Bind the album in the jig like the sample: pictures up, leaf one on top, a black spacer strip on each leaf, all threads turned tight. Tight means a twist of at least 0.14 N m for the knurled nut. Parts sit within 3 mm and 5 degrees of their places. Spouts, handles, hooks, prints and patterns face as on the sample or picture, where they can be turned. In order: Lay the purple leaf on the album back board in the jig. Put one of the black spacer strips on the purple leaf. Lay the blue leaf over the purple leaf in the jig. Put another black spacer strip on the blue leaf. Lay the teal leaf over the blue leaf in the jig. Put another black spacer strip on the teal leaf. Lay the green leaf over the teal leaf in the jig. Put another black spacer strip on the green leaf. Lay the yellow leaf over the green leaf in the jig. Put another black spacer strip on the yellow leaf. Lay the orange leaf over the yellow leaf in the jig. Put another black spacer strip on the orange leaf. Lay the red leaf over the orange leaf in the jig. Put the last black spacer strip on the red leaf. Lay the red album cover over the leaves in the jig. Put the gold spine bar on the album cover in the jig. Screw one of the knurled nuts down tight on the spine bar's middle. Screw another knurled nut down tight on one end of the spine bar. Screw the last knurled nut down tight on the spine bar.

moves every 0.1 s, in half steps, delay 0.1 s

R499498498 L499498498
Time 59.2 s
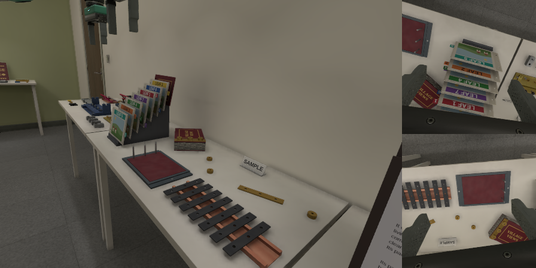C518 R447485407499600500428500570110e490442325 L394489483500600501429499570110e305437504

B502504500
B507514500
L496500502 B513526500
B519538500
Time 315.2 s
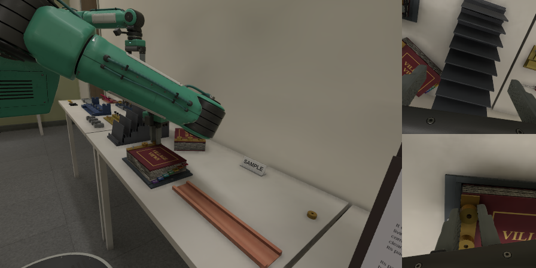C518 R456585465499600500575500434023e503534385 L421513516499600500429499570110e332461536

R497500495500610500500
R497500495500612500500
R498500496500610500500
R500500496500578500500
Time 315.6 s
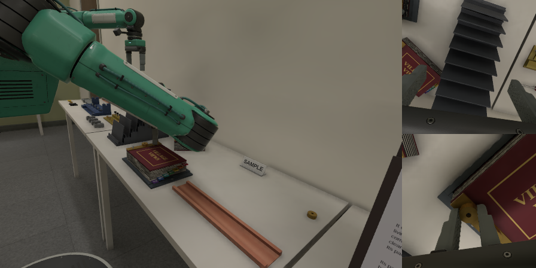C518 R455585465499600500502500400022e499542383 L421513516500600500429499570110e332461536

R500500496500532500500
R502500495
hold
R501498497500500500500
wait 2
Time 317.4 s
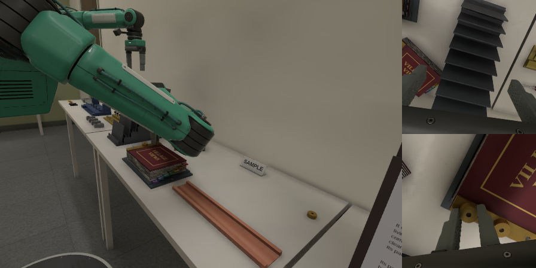C518 R455585465499600501480500402022e497545382 L421513516499600500429499570110e332461536

hold
hold
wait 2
R500480496500504500500
R506462490e520470504
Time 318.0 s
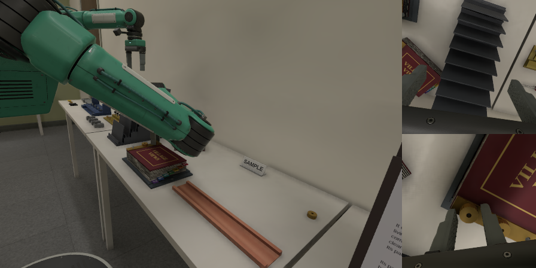C518 R455584465499600500479500402032e497545382 L421513516499600500429499570110e332461536

R534464473500504500500e538454478
R563476455e542460447
R581490442500502500500
R586498439500502500500
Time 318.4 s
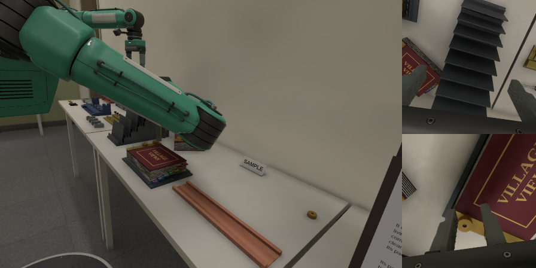C518 R465578459499600500477500403032e504538377 L421513516500600500429499570110e332461536

R586502439500504500500
R586502439500504500503
R586502439
R586502439500502500500
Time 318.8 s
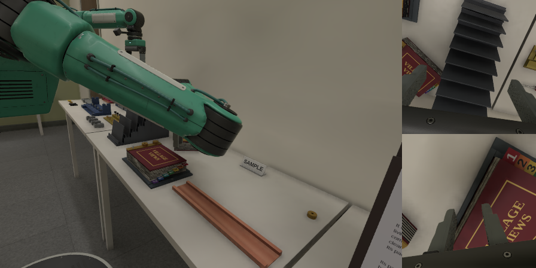C518 R484579446499600501475500403035e509533358 L421513516499600500429499570110e332461536

R586502438500504500500
R586502438
R585502440499502498500
R585502440499504498500
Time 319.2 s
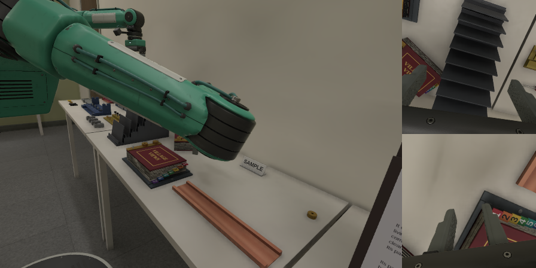C518 R503579433499600501473500404035e511527341 L422513516499600500429499570110e332461536

R585502440
R585502440500502500500
R586502439500502500500
R586502439500504500500
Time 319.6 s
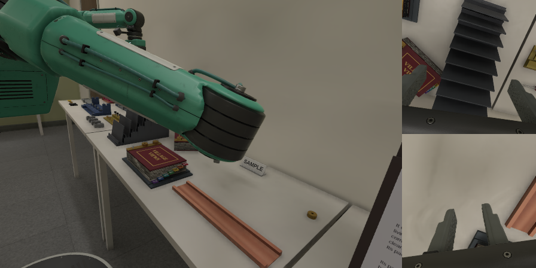C518 R523580420499600501471501404035e511522328 L422513516499600500429499570110e332461536

R585502440
R585500440499502498500
R583500441499504498500
R583502441500504500503
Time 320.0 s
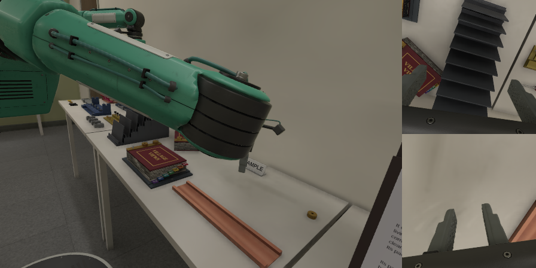C518 R542581407499600501468500405035e510517320 L422513516499600500429499570110e332461536

R583502441e503482492
R585502440499502498500e503486496
R585500440501504497500
R583500441
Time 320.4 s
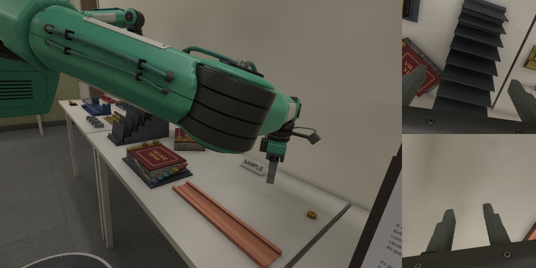C518 R561582395499600501466501406038e510514317 L422513516499600500429499570110e332461536

R583500441499504498500
R581506442
R572524451500502500500
R557544462500502500500
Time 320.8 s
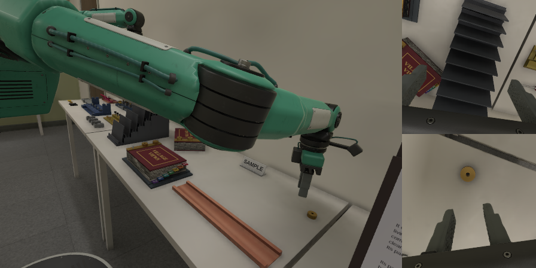C518 R580584382499600501464501407038e511514319 L422513516499600500429499570110e332461536

R532550478
R509542491
R497522499
hold
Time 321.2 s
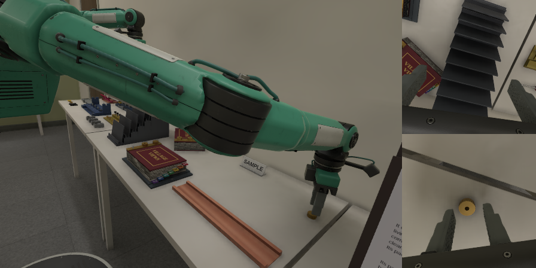C518 R587594378499600501463501407038e512518325 L422513516499600500429499570110e332461536

hold
R498498501
R498498501
hold
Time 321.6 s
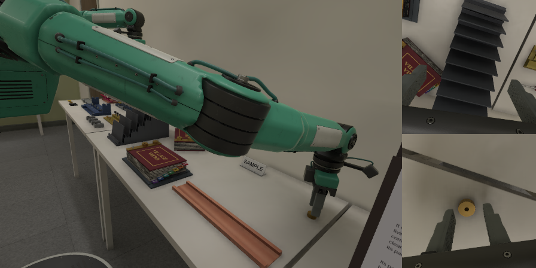C518 R587594378499600501463501407038e512518325 L422513516499600500429499570110e332461536

hold
R496494500
R494494501
hold
hold
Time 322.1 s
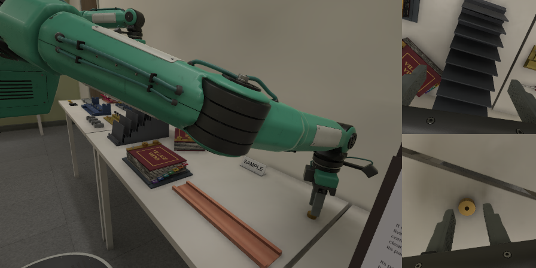C518 R586594378499600501463501407038e511518325 L422513516499600500429499570110e332461536

R499512503
R499524503499500498500
R498526501
R496518502
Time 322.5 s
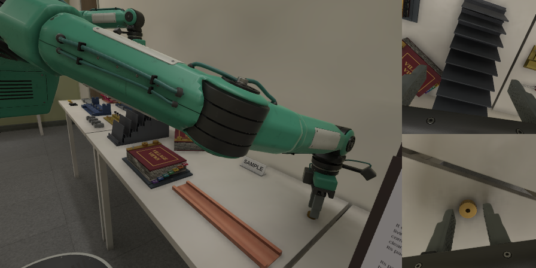C518 R586597378500600501463501407038e511519326 L422513516499600500429499570110e332461536

R496508502
hold
hold
R497496499502500499462
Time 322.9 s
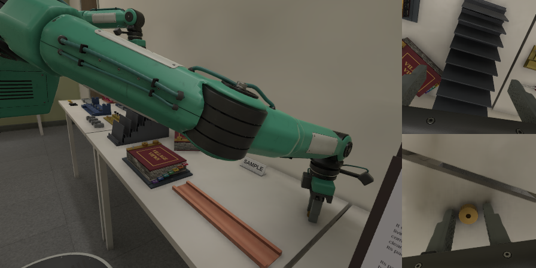C518 R586600379500600501463501407038e511521327 L422513516499600500429499570110e332461536

hold
R497496499500500500500
hold
hold
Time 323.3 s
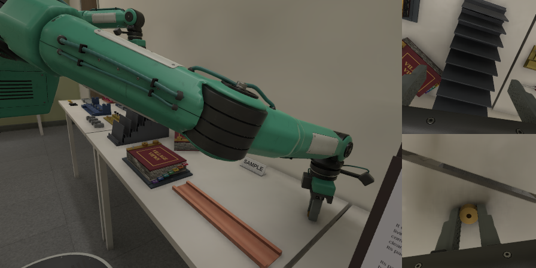C518 R586600378500600501463501407022e511521327 L422513516499600500429499570110e332461536

hold
R492478502500492500500
R482456504500478500500
R467436514500454500500
R452426520500436500500
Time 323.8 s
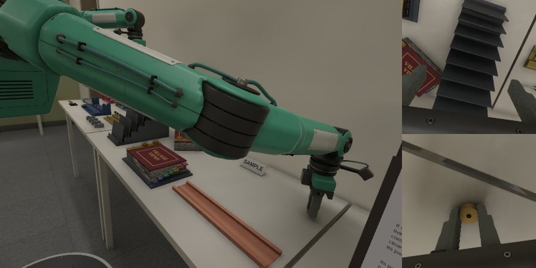C518 R585596379500600501471501404022e511519324 L422513516499600500429499570110e332461536

R441426525500426500500
R435436531500422500500
R423456538501422502500
R410474544501422502500
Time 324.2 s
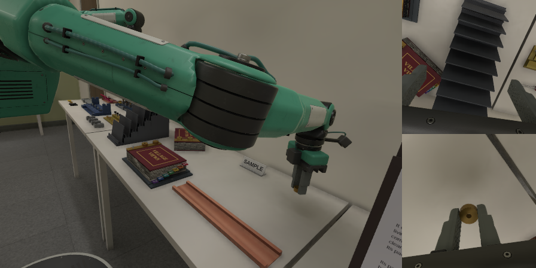C518 R573581384501600501523501403022e510512315 L422513516499600500428499570110e332461536

R402486546500422500500
R397492549500424500500
R397496549499424503500
R397496549499424503500
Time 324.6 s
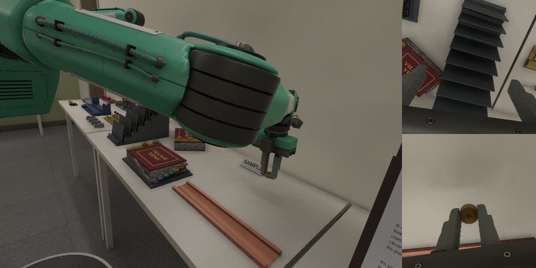C518 R553577394501600501573500432022e509510311 L422513516499600500429499570110e332461536

R398496550500424500500
R398496550500424500500
R397496549501426502500
R397496549501424502500e511512532
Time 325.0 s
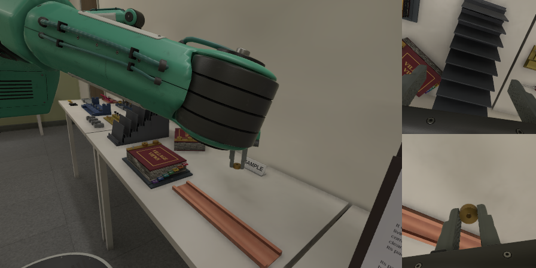C518 R531577404500600501599500484022e509512313 L422513516499600500429499570110e332461536

R399494548500424500500
R398494550500424500500
R397496549498424501500
R399496548500426500500
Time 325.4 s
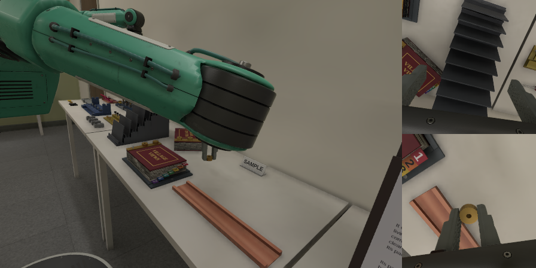C518 R509576415500600501591500540022e511515321 L422513516499600500429499570110e332461536

R400496547500426500500
R399494548501426502500
R397494549498424501500
R398496550500424500500
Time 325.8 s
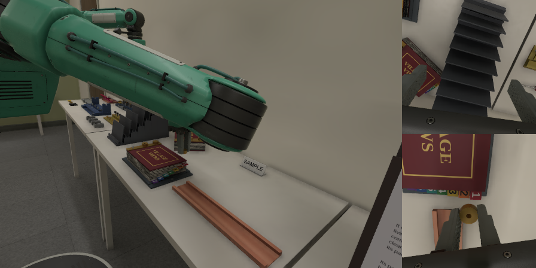C518 R487576425500600501555500584022e513521335 L422513516499600500429499570110e332461536

R398496550500424500500
R399496548500424500500
R398494546501424502500
R400496545500426500500
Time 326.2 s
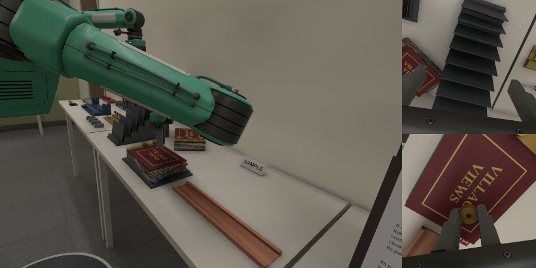C518 R464575436500600500499500600022e513526356 L422513516499600500429499570110e332461536

R400496547500426500500
R404496545500430500500
R424494536500444500500
R448496522500462500500
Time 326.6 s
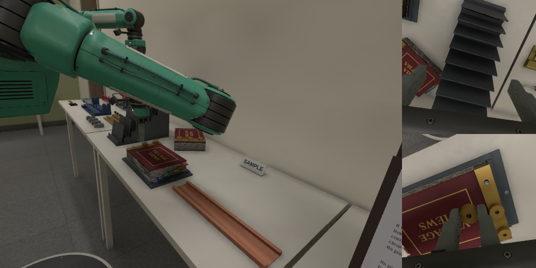C518 R443574446500600500446500584022e508528380 L421513516499600500429499570110e332461536

R476498509501480502500
R493498499
hold
R501498497
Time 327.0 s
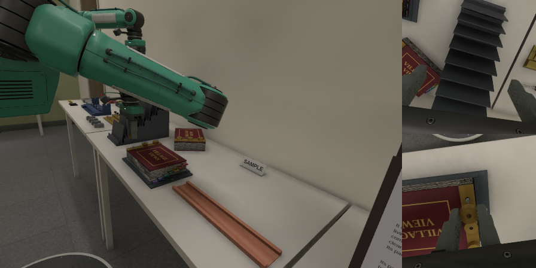C518 R436574449499600500432499573022e505528387 L421513516499600500429499570110e332461536

hold
hold
R501500497
hold
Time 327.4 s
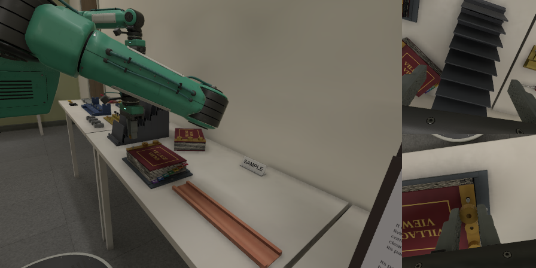C518 R436574449499600500432499573022e505528387 L421513516499600500429499570110e332461536

R501500497
hold
hold
R499512498
R499526498
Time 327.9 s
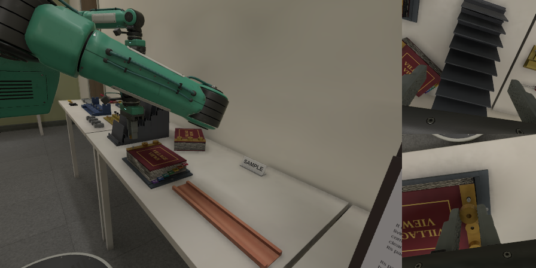C518 R436574449499600500432499573022e505528387 L421513516499600500429499570110e332461536

R501532497
R501534497
R498526496
R498516496
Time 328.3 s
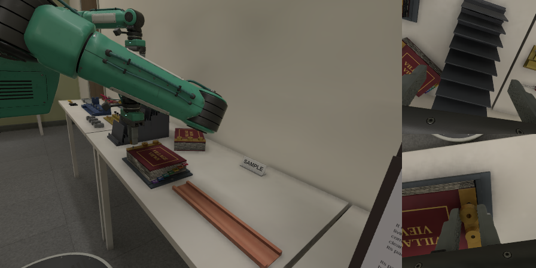C518 R437582449499600500432499574022e504531385 L421513516499600500429499570110e332461536

R499508498
R499506498
hold
hold
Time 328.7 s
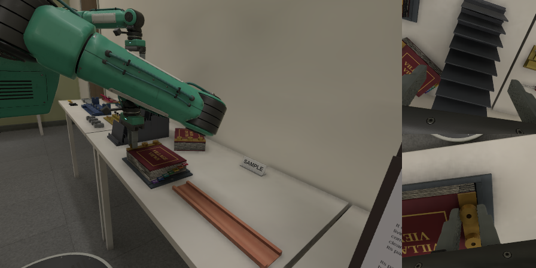C518 R436584449499600500432499573022e504532385 L421513516499600500429499570110e332461536

R499502498500542500500
R499502498500586500500
R499502498500602500500
R499502498500604500500
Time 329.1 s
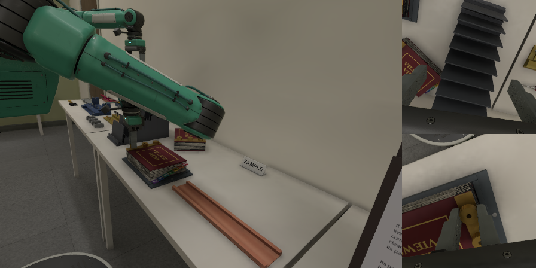C518 R436584449500600500458500591022e503535384 L421513516499600500429499570110e332461536

R499502498500604500500
R499502498500604500500
R499502498500604500500e492516493
R499502498500604500500e497506495
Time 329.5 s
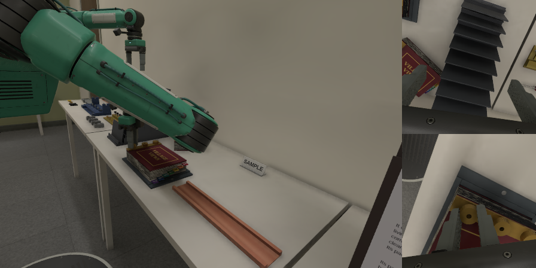C518 R436584449499600500533500595021e499543381 L421513516499600500429499570110e332461536

R499502498502604499500e501500497
R499502498502604499500e504496500
R501502497500604500500e499502498
R501502497500604500500e498504496
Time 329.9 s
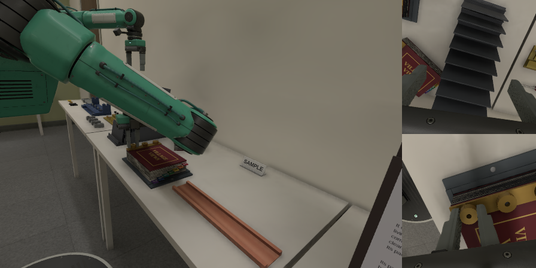C518 R436584449499600500589500545021e499543381 L421513516499600500429499570110e332461536

R499502498500604500500e498504496
R499502498500604500500e503496501
R499502498500602500500e497504499
R499502498500602500500e500502500
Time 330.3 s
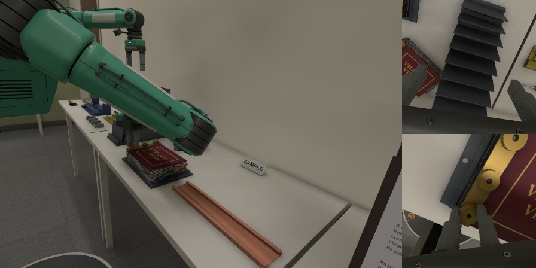C518 R436584449499600500595501469021e499543381 L421513516499600500429499570110e332461536

R499502498500604500500e500502500
R499502498500604500500e502498499
R499502498500604500500e496504497
R501502497500604500500e499502498
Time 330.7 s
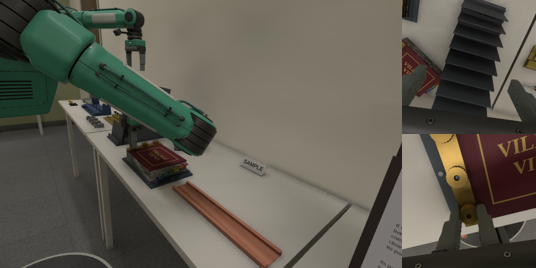C518 R436584449499600500539500408021e498544381 L421513516500600500429499570110e332461536

R499502498500604500500
R499502498500596500500
R498502496500560500500
R498502496500524500500
